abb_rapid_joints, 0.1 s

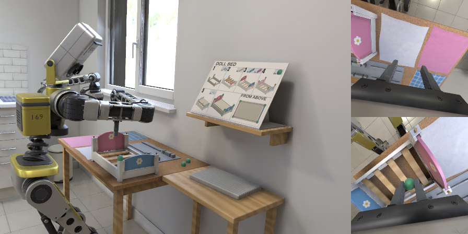R joints 84 11 -80 104 -92 98 -66, 343 33 172, -3 3 -100, 36 93 1, 25. L joints 110 79 -92 124 -81 99 -133, 348 320 242, 9 0 -100, -1 100 0, 60. Torso joints 365. Base. Camera -316 -1362 547, 60 78 -18, 80 -60 6
T_ROB_R: MoveAbsJ [84.0,10.6,-80.0,104.4,-91.7,98.3,-65.6], vmax, fine, tool0;
T_ROB_R: g_MoveTo 24.7;
T_ROB_L: MoveAbsJ [109.5,78.9,-91.7,124.1,-80.6,98.8,-133.5], vmax, fine, tool0;
T_ROB_L: g_MoveTo 60.3;
Set_torso [365.2];
Set_base [0.0,0.0,0.0];

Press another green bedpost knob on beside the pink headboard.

T_ROB_R: MoveAbsJ [84.7,7.7,-80.1,105.5,-91.1,98.9,-67.0], vmax, fine, tool0;
T_ROB_R: g_MoveTo 0.0;
Set_base [0.2,0.0,0.0];
